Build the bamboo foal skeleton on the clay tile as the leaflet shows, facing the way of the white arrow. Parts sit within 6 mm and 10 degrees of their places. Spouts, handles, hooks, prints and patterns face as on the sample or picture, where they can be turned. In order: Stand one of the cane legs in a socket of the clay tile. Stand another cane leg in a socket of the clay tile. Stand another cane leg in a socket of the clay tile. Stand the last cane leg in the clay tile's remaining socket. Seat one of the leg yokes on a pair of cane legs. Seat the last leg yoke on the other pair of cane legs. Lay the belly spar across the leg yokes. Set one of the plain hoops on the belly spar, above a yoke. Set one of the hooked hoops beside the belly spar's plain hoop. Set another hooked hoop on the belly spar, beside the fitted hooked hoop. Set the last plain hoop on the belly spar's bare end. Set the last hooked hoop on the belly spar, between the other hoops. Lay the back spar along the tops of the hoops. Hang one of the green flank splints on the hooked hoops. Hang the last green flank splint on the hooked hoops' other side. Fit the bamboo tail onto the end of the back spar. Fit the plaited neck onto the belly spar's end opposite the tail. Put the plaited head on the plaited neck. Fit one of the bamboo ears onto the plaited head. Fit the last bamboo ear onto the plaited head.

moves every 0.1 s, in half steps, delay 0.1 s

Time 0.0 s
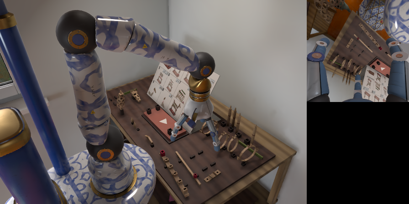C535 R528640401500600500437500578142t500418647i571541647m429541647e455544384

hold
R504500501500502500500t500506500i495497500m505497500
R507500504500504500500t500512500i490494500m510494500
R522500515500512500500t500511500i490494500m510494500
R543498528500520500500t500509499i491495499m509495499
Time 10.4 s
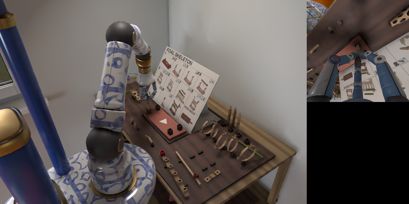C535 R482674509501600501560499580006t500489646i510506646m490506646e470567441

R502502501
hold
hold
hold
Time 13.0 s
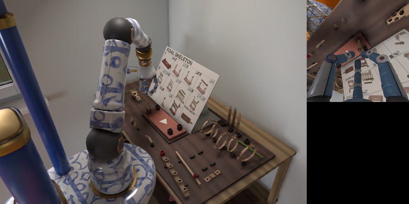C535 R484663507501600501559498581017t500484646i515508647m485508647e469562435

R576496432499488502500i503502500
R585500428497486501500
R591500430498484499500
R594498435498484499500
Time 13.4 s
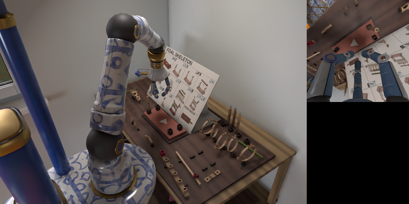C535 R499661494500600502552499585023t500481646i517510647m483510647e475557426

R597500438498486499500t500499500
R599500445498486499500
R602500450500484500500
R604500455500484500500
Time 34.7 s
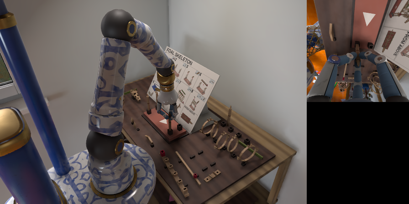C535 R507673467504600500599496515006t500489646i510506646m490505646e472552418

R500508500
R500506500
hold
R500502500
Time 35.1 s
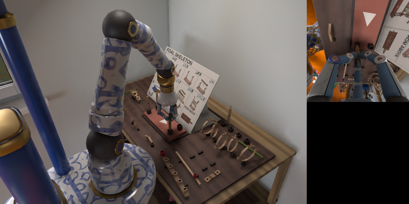C535 R507675467504600500599496515006t500489646i510506646m490505646e473553419

hold
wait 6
R501500498t500506497i493496496m508496495
R501498498t500501500i499500500m501500500
R500498500t500499500i501500500m499500500
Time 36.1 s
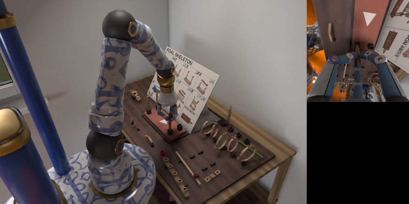C535 R507675467504600500599496515007t500489646i510506646m490506646e473553419

Rt500498500i501501500m499500500
Rt500498499i502501499m499501499
Rt500498499m498501499
hold
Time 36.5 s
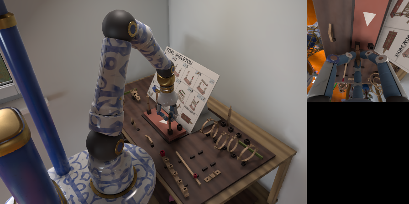C535 R507674467504600500599496515011t500486646i512507646m488506646e473553419

Rt500499500i501501500m498501500
Rt500499501i501501501m498501501
Rt500498501i501501501
R500496500i501500501m499501501
R500490500
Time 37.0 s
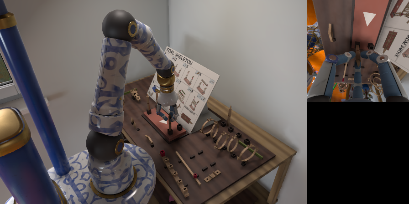C535 R507674467504600500599496515016t500484646i514509646m486508646e473553419

R498472499
R499452497
R501428498
R506416495500502500500
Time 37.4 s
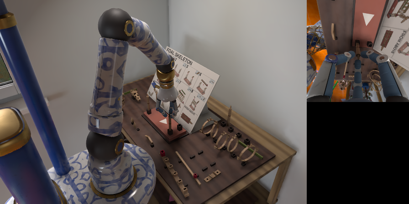C535 R507667467505600501599495515017t500483646i514508647m486508647e471551415

R523420488
R545430483500504500500t500497500i503502500m497502500
R570450478500506500500
R590472474500508500500
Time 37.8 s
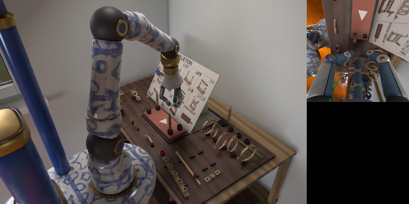C535 R514651464505600501599495513020t500482646i515509646m484509647e468548407

R601490479502510501500
R609496486502512501500
R610498497503512499500
R608500509501510498500
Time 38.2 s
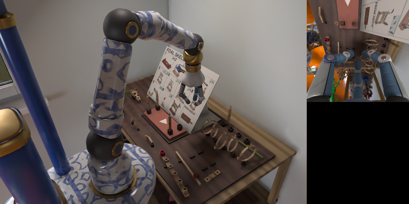C535 R536648460504600502600496505024t500480646i517510647m483510647e476550410

R606500523501510498500
R605500533503510497500
R601502544503512497500
R594504555503510497500
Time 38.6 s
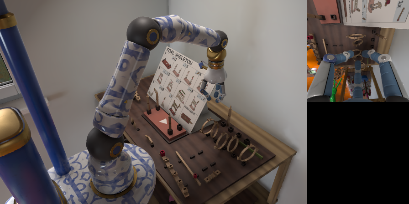C535 R558649466504600502600496498024t500480646i517510647m483510647e489559419

R586518565503510499500
R576534564503508497500
R560554557503508497500
R541568544
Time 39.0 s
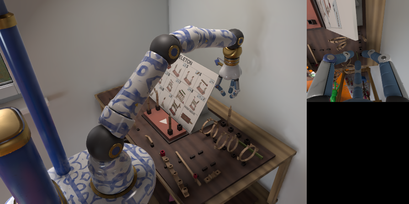C535 R576654478505600503599495491024t500480646i517510647m483510647e504576429

R522568530
R510558516
R502538507501502498500
R501520503
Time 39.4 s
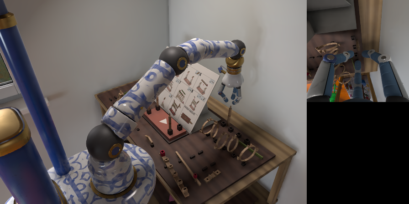C535 R580667483505600503599495489024t500480646i517510647m483510647e510588434

hold
R498502499
hold
hold
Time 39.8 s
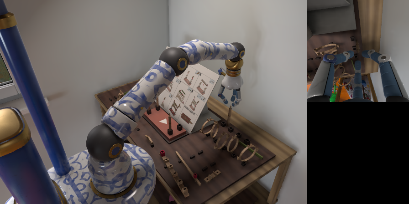C535 R580668483506600503599495488024t500480646i517510647m483510647e511589435

hold
R502506501499500504500
R503516503498498506500
R505534504496498507500
R505544504496500507500t500502500i498499500m503498500
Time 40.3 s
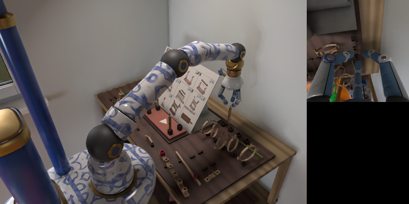C535 R580670483504600503599497489024t500480646i517510647m483510647e512592435

R504546501496500505500t500504500i496497500m504497500
R503542499t500504500m505497500
R500528500t500504500i496497500m505497500
R500516500t500504500i495498500m505497500
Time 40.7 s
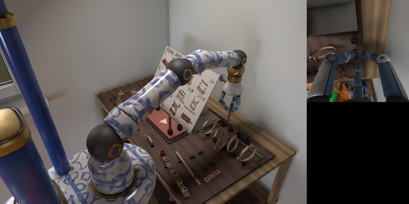C535 R581679483500600500599500489017t500484646i514508647m486508647e515600437

Rt500504500i495498500m505497500
Rt500504501i495497500m505497500
Rt500502499i496498498m504498498
Rt500506496i490494493m510494493
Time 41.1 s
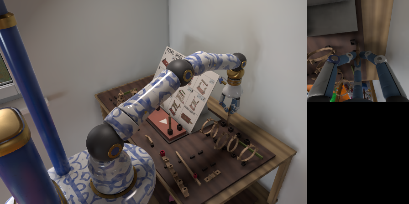C535 R581681483500600500599500489009t500487647i511506648m490506648e515601437

Rt500511493i485491489m516491489
Rt500512493i484491489m517491489
Ri485492491m516492490
R500494500
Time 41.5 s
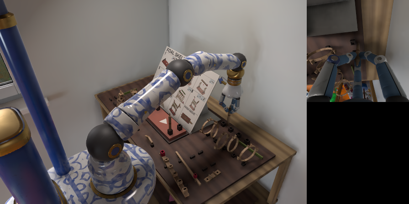C535 R581681483500600500599500489006t500488646i510505646m491505646e515601437

R500486500
R500468500i485491491
R498448499
R499428497
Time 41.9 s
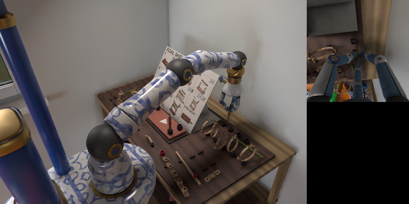C535 R581679484500600500599500489006t500488646i510506646m491505646e515600437

R495412496
R486404491
R471406485499500502500
R452412474
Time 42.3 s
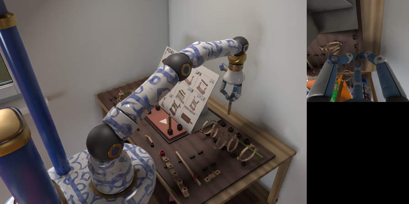C535 R580661483501600501599500489006t500488646i510506646m491505646e513593435

R433424466
R413446464
R400466464
R394488471
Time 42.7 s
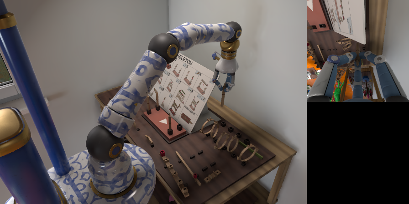C535 R567645477500600501599500489006t500488646i510506646m491505646e501572429

R392510476
R397534487
R401550494
R405562502
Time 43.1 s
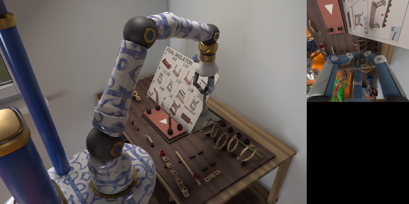C535 R545646472501600500599499489006t500488646i510506646m491505646e485558421

R412566508
R421564511
R434554511
R458536508
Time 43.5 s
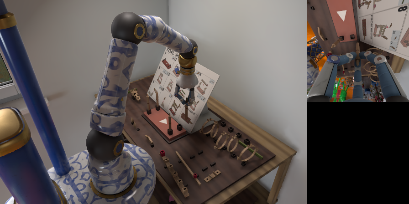C535 R526660473500600500599500490006t500488646i510506646m491505646e478555420

R478520504
Rm515491489
R497502501
hold
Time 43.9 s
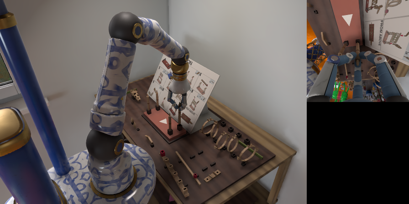C535 R520665474500600500599500489006t500488646i510506646m491505646e477555422

hold
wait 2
R500500500
R500504500
R500508500500502500500
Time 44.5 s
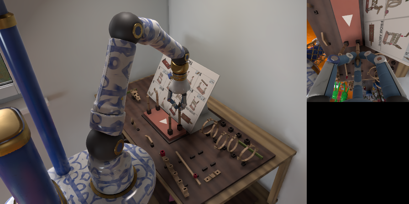C535 R520665474500600500599500490006t500488646i510506646m491505646e477555422

R502510501
R502510501
R500510500
R501510498
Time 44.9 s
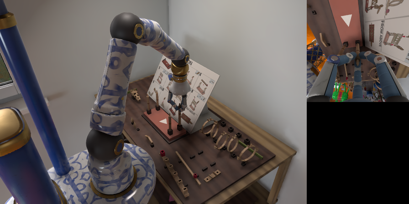C535 R520667474500600500599500489006t500488646i510506646m491505646e477556423

R501510498
R500510500
R500510500
R500510500
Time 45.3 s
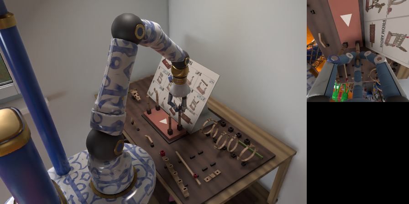C535 R520670474500600500599500489006t500488646i510506646m491505646e478557424

R500510500i486490490m515491491
R500510500
R500510500
R500510500
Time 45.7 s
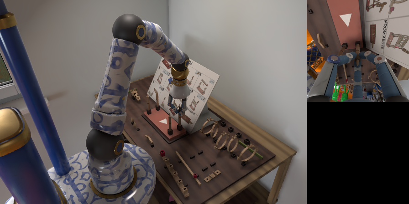C535 R520672474500600500599500489006t500488646i510505646m491504646e478558425

R500510500
R500510500
R500508500
hold
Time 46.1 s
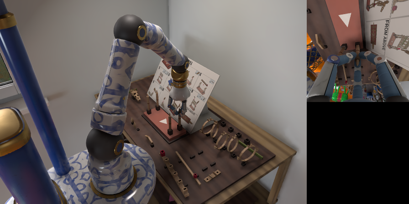C535 R520674474500600500599500489006t500488646i510505646m491504646e479558426

R500502500
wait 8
Rt500509496i490494494m510494494
R500498500t500502499i497498499m503498499
Rt500499500i501500500m499500500
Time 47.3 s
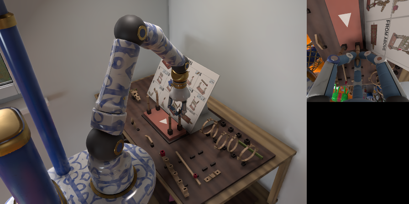C535 R520675474500600500599500489006t500488646i510505646m491504646e479559426

R500498500t500499500i501500500m499501500
R501498498t500498499i501501499m499501499
Rt500498499i502501499m498501499
hold
Rt500499500i502501500m498501500
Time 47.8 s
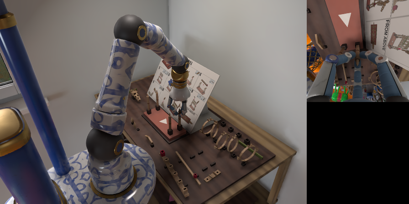C535 R520674474500600500599500489012t500485645i512506646m489506646e479559426

Rt500500501m497502501
R500498500t500500501i501501501
R500496500i501501501
R500488500t500499500m499501500
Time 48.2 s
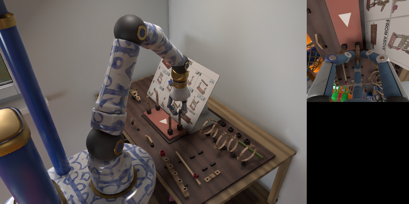C535 R520674474500600500599500489016t500484646i514508646m486507646e479559426

R500470500
R501452496
R505446485500496500500
R512448470500492500500
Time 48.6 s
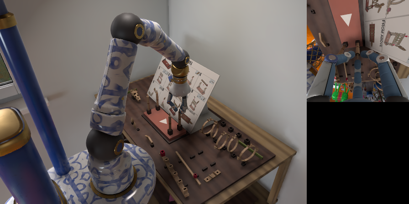C535 R520667474500600500599500489018t500483646i515508647m485508646e478556423

R521464448499486502500
R527482427497480503500t500497500i503502500m497502500
R535496410497474503500
R537502403499470504500
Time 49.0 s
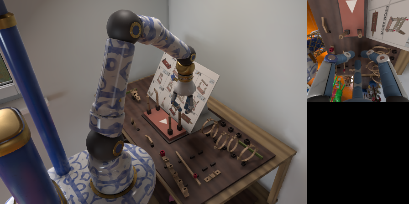C535 R525661461499600499600501501020t500481646i516509647m484509646e477552415

R540510399499466504500i501501500m499501500
R539520401497466503500
R538536407497468503500
R534552412497470503500
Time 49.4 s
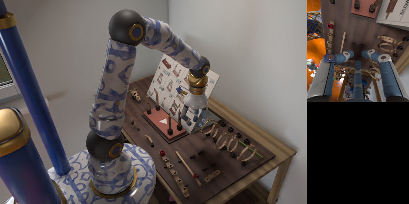C535 R533664440497600498597504525024t500480646i517510647m482510646e480550407

R533562416499472504500
R532566420499474504500
R532570420499474502500
R533570422499476502500
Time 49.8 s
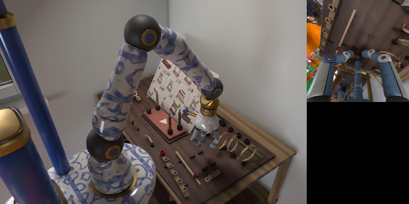C535 R540677422494600497590507544024t500480646i517510647m482510646e489554406

R529562429499480502500
R524552438497484501500
R515534459498490499500
R508516482
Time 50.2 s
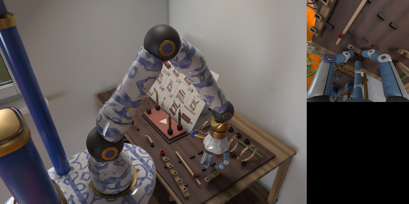C535 R545690408492600495583509555024t500480646i517510647m482510646e501560403

R504506495501498498500
R501502498
hold
hold
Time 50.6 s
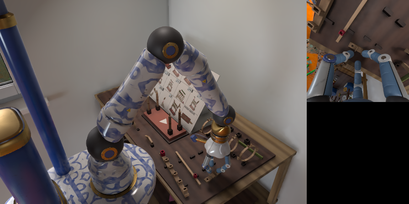C535 R546691407493600496582508557024t500480646i517510647m482510646e504561402

hold
R500510500
R498522499499500502500
R496536499
R494544498t500502500i497499500m502499500
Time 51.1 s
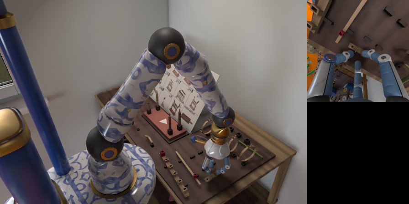C535 R545693407493600495582508557024t500480646i517510647m482510646e505562403

R496536499498500499500t500504500i495497500m504498500
R499522497
Rt500504500i495497500m504498500
Rt500504500i495497500m504498500
